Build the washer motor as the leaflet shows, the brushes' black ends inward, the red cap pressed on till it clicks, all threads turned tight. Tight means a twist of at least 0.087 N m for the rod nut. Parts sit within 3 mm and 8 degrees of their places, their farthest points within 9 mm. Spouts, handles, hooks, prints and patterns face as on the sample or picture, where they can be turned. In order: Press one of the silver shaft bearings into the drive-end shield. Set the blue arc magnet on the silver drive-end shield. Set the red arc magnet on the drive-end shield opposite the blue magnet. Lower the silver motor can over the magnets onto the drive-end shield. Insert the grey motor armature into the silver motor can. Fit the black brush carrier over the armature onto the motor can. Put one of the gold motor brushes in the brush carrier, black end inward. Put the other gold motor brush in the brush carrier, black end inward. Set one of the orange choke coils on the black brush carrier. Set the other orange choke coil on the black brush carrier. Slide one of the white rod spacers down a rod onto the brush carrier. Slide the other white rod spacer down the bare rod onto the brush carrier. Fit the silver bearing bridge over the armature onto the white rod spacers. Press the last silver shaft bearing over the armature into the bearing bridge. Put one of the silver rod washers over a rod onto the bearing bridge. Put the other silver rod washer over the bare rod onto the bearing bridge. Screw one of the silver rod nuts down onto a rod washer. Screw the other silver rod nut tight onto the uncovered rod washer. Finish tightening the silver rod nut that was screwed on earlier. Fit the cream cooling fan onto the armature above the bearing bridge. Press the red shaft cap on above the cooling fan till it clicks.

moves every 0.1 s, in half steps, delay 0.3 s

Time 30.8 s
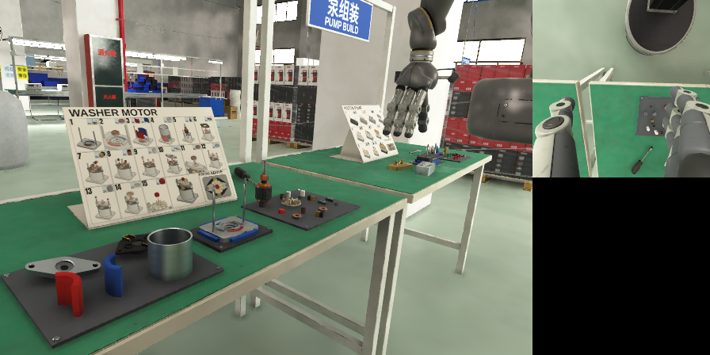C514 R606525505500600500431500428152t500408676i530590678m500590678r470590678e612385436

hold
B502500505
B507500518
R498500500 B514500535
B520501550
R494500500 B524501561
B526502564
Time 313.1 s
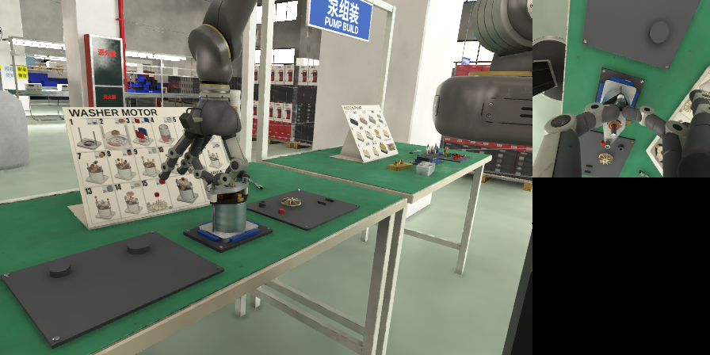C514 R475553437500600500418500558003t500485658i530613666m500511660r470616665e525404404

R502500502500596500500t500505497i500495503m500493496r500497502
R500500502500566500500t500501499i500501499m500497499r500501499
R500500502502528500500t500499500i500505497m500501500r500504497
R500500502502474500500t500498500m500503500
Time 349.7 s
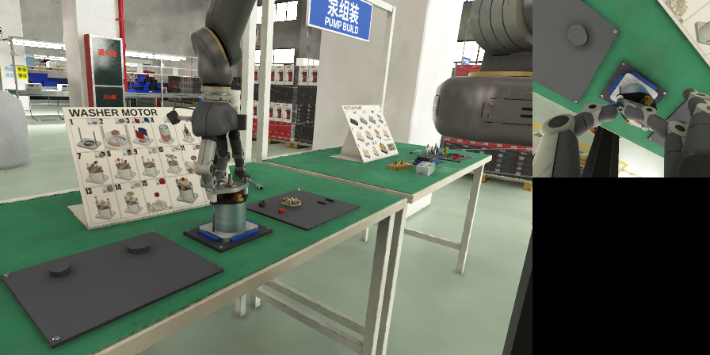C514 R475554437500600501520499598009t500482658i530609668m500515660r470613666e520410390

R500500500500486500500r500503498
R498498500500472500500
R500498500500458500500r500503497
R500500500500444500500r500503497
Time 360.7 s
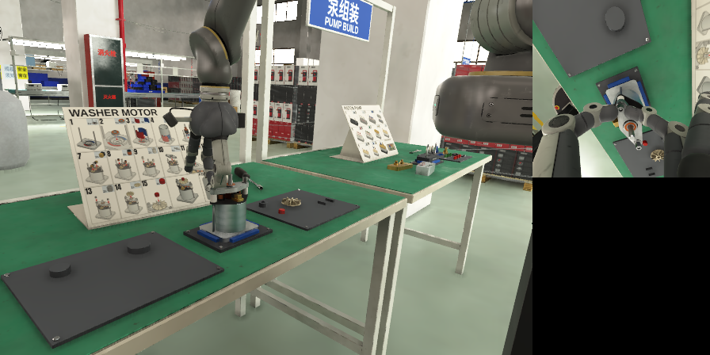C514 R475554436500600500456500590008t500483658i530624658m500515661r470624657e522407398

R500500500500418500500
R500500500500448500500
hold
hold
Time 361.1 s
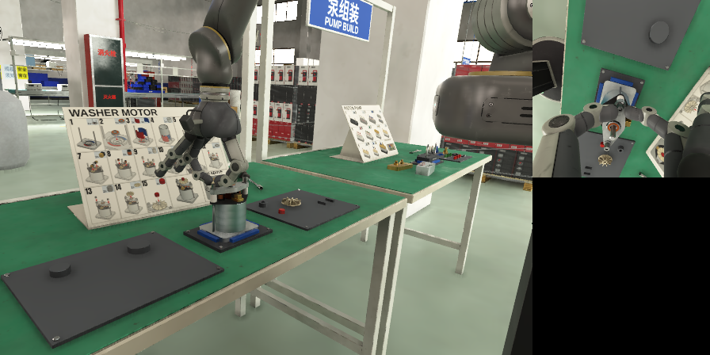C514 R475554437500600500409500542008t500483658i530625657m500515661r470624657e525405406

Rt500504500m500495499
Rt500505500
Rm500495500
Rt500499500m500499500
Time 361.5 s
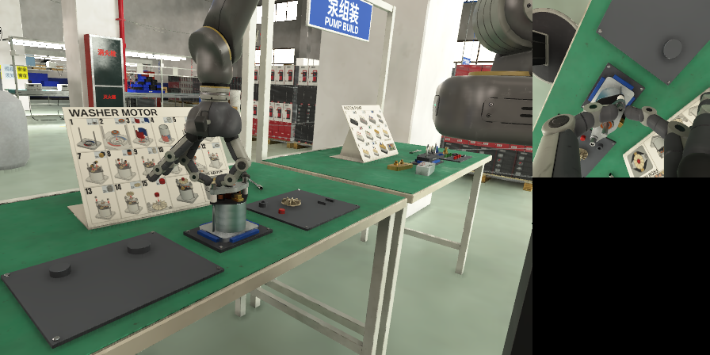C514 R475554437500600500402500519008t500483658i530625657m500515661r470624657e526404409

Rt500506496i500497502m500489494r500497503
Rt500513491i500494505m500479486r500494505
Rt500519487i500493506m500472479r500493506
Ri500492506r500492506
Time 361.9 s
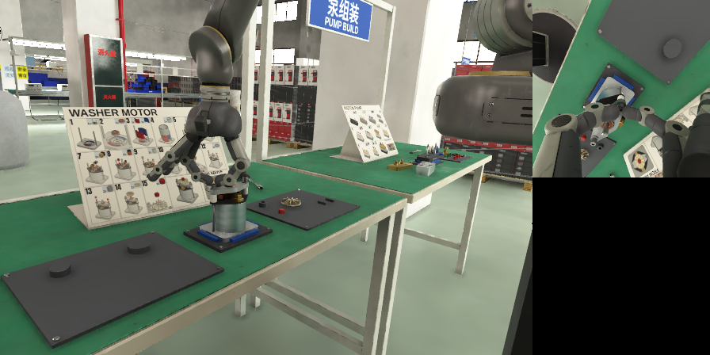C514 R475553437500600500402500520003t500485659i530625657m500512661r470624657e526404408

Rt500519487i500492506m500471479r500492506
Ri500492506r500492506
Ri500492505m500471478r500492505
R500500500500504500500i500492505r500492505
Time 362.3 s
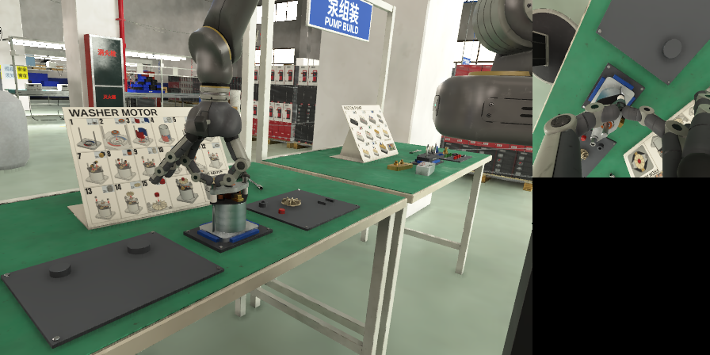C514 R475554437500600500402500520003t500485658i530618663m500511660r470618662e526404408

R500500500500530500500i500492505r500492505
R502500500500556500500i500492505r500492505
R502500500500568500500i500492505r500492505
R502502500500570500500t500520486i500494503r500493504
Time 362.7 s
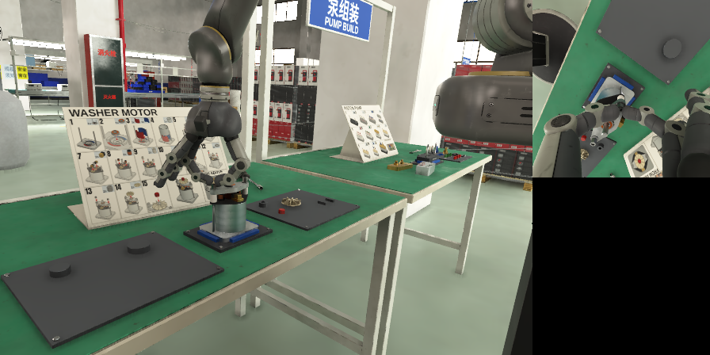C514 R475554437500600500402500521003t500485659i530608669m500511661r470608669e526404408

R502502500500568500500
R502502500500568500500
R500502500500568500500i500498501m500470478r500499500
R500502500502562500500
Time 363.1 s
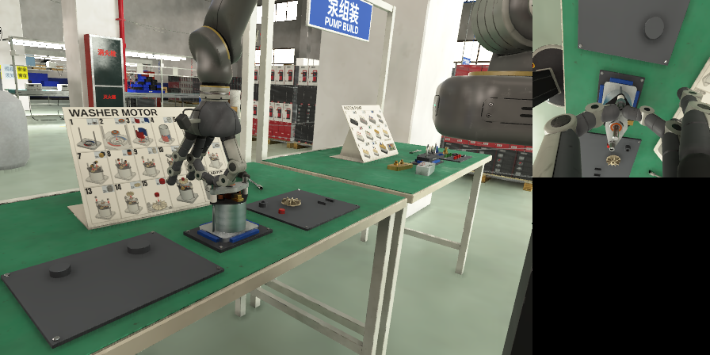C514 R475553437500600500422500563003t500485659i530599675m500512661r470599675e524405403

R500502500502538500500
R500502500500514500500i500498500r500498501
hold
hold
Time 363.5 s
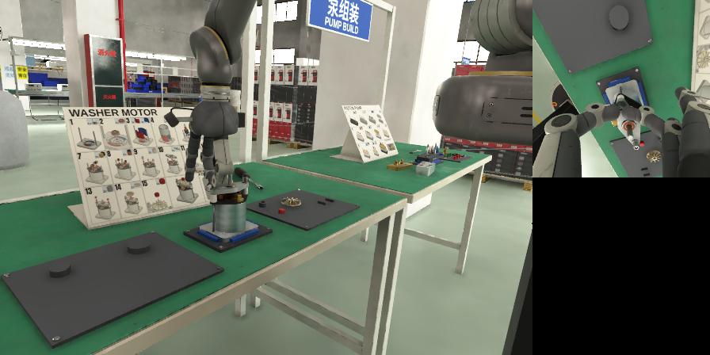C514 R475553437500600500463500593002t500486659i530597676m500511661r470597676e522407397

Rt500510494m500484490r500500499
Rt500499500i500501500m500499500r500502499
Rt500498500m500501500r500502499
Rt500497500m500503500
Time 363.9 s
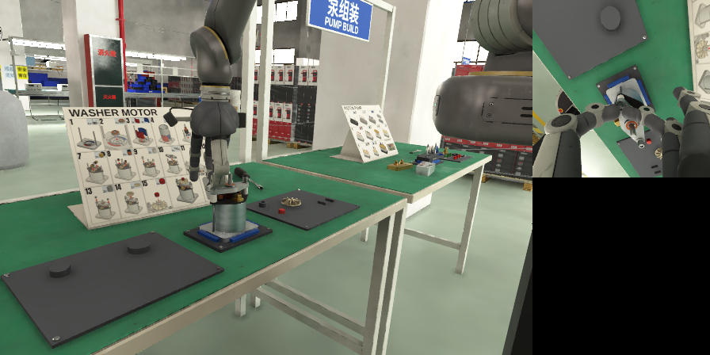C514 R475553437500600500468500595002t500486659i530594676m500511661r470595677e522407396

Rt500496500m500504500
Rt500497500
Rt500499500i500510495r500509495
Ri500519489r500517490
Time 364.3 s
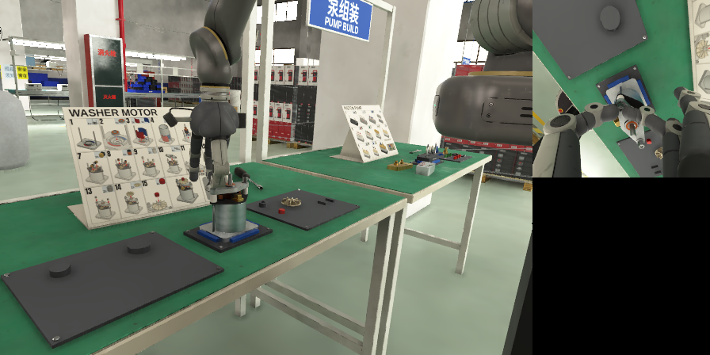C514 R475554437500600500468500595005t500484659i530595676m500512660r470597675e522407396

Rt500501499i500520488r500519488
Ri500518488r500518488
Ri500512491r500512491
Rt500501500i500508493r500508493
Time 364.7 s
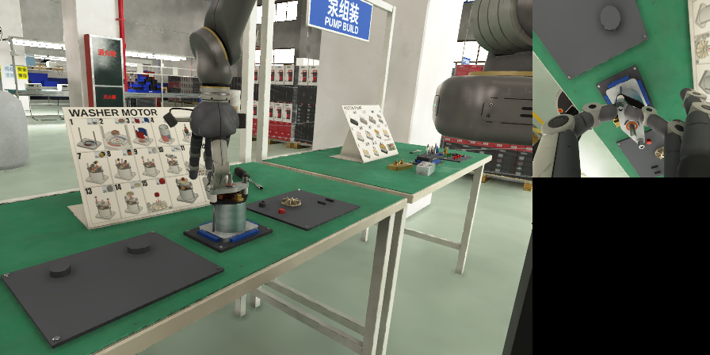C514 R475554437500600500468500595010t500482659i530607670m500515661r470607670e522407396

Rt500501500r500504496
R500494500i500505496
R500486500i500505496r500502499
R500478500500496500500t500498500m500502500
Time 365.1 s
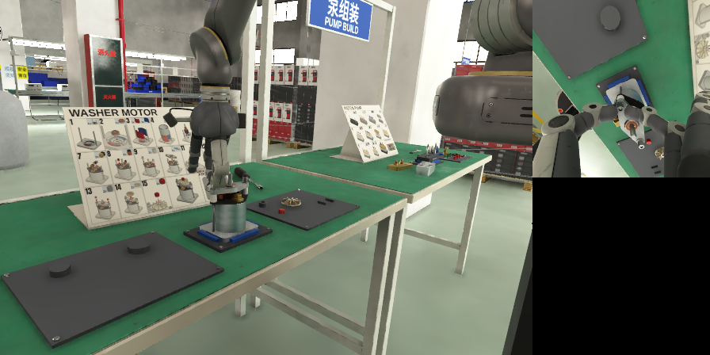C514 R475554437500600500468500595009t500483658i530620661m500515661r470622659e522407396

R500474500500488500500i500503497m500502499
R502472502500480500500
R502468502500472500500
R504466504500468500500
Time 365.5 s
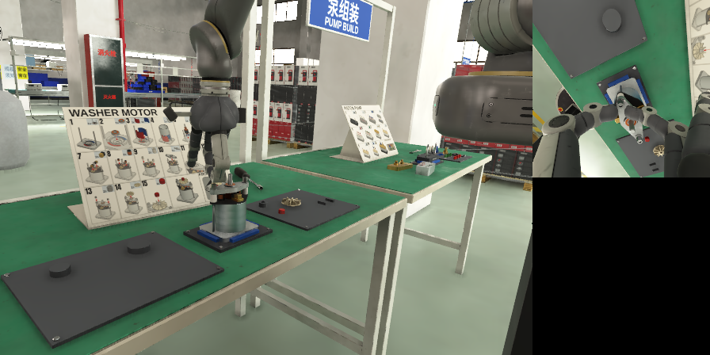C514 R475550437500600500466500594010t500482658i530624658m500516661r470625657e523406396

R506466506500466500500
R506470508500464500500
R509472510500466500500
R511476511500466498500
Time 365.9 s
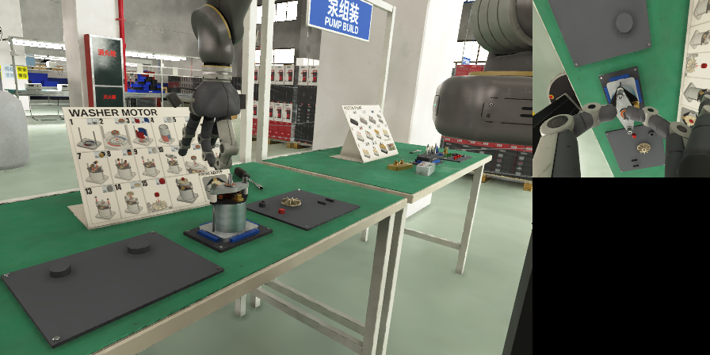C514 R476543437500600501446499584012t500481658i530624657m500517660r470625657e528401397

R513478513500466498500
R515482517500466500500
R517486519500466500500
R519490521500466500500
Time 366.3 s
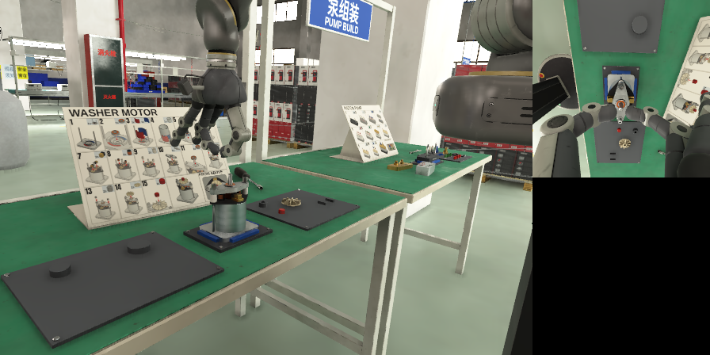C514 R478537439500600500426500567012t500481658i530624657m500517660r470624657e533396400

R519496521500466498500
R519500521500466498500
R519500521500468500500
R519504521500468500500
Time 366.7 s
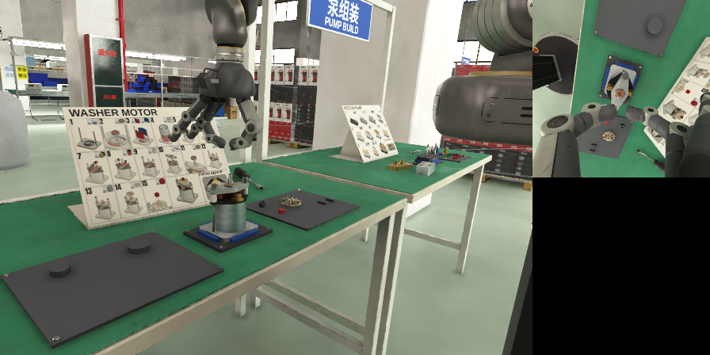C514 R482534444500600501411499545012t500481658i530624657m500517660r470624657e537393405

R519508521500466500500
R519514519500466500500
R517516519500466500500
R515520517500466500500
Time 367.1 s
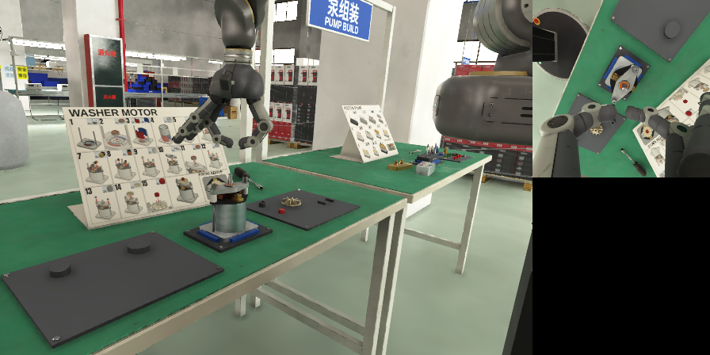C514 R486535448500600501402500520012t500481658i530624657m500517660r470624657e540392410

R513526513500466500500
R509530510500468500500
R506532506500470500500e485516517
R504532504500474500500
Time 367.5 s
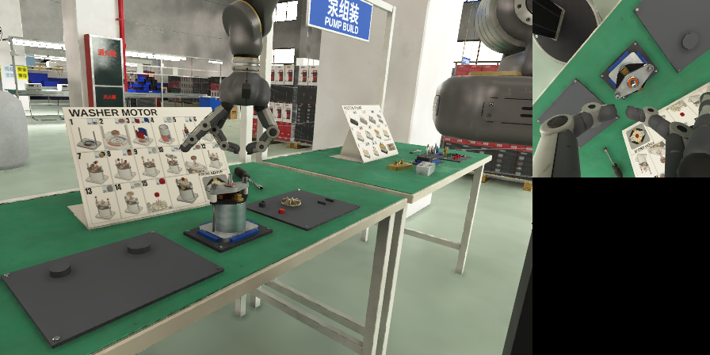C514 R490539452500600500400500494012t500481658i530624657m500517660r470624657e541393416

R502530502500480500500
R500526502500488500500
R500522500
R500520498
